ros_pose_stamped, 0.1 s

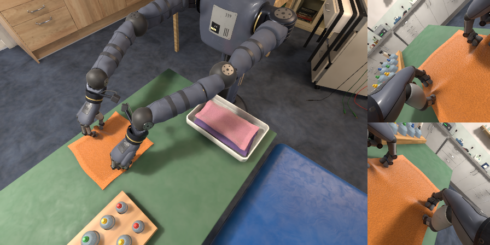R 791 -116 16, 2 1 -100, 99 14 2, 20, tips 16 33 123, 23 70 125, 6 66 123, -10 40 60, -21 40 54. L 798 81 17, 2 0 -100, -99 16 -2, 28, tips 15 -27 124, 23 -71 125, 6 -70 124, -10 -40 64, -21 -39 58. Base. Camera 855 425 679, -41 -37 -83, -66 75 0
right_pose: {position: {x: 0.7909, y: -0.1165, z: 0.0160}, orientation: {x: 0.655, y: 0.755, z: 0.009, w: 0.004}}
right_gripper: {position: 0.0197}
right_thumb: {thumb_x: 0.0157, thumb_y: 0.0335, thumb_z: 0.1225}
right_index: {index_x: 0.0230, index_y: 0.0701, index_z: 0.1250}
right_middle: {middle_x: 0.0062, middle_y: 0.0662, middle_z: 0.1235}
right_ring: {ring_x: -0.0098, ring_y: 0.0402, ring_z: 0.0596}
right_little: {little_x: -0.0211, little_y: 0.0398, little_z: 0.0538}
left_pose: {position: {x: 0.7976, y: 0.0810, z: 0.0166}, orientation: {x: -0.646, y: 0.763, z: -0.007, w: 0.006}}
left_gripper: {position: 0.0282}
left_thumb: {thumb_x: 0.0153, thumb_y: -0.0271, thumb_z: 0.1235}
left_index: {index_x: 0.0235, index_y: -0.0708, index_z: 0.1252}
left_middle: {middle_x: 0.0063, middle_y: -0.0699, middle_z: 0.1244}
left_ring: {ring_x: -0.0097, ring_y: -0.0398, ring_z: 0.0637}
left_little: {little_x: -0.0211, little_y: -0.0395, little_z: 0.0578}
base: {forward: 0.0000, left: 0.0000, turn_left: 0.000}

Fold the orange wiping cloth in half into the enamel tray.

right_pose: {position: {x: 0.7907, y: -0.1172, z: 0.0134}, orientation: {x: 0.655, y: 0.755, z: 0.007, w: 0.004}}
right_gripper: {position: 0.0168}
right_thumb: {thumb_x: 0.0157, thumb_y: 0.0335, thumb_z: 0.1230}
right_index: {index_x: 0.0228, index_y: 0.0669, index_z: 0.1243}
right_middle: {middle_x: 0.0062, middle_y: 0.0657, middle_z: 0.1235}
right_ring: {ring_x: -0.0100, ring_y: 0.0407, ring_z: 0.0579}
right_little: {little_x: -0.0211, little_y: 0.0406, little_z: 0.0522}
left_pose: {position: {x: 0.7977, y: 0.0810, z: 0.0141}, orientation: {x: -0.646, y: 0.763, z: -0.006, w: 0.006}}
left_gripper: {position: 0.0238}
left_thumb: {thumb_x: 0.0154, thumb_y: -0.0324, thumb_z: 0.1225}
left_index: {index_x: 0.0235, index_y: -0.0688, index_z: 0.1251}
left_middle: {middle_x: 0.0063, middle_y: -0.0673, middle_z: 0.1244}
left_ring: {ring_x: -0.0098, ring_y: -0.0399, ring_z: 0.0653}
left_little: {little_x: -0.0208, little_y: -0.0391, little_z: 0.0591}
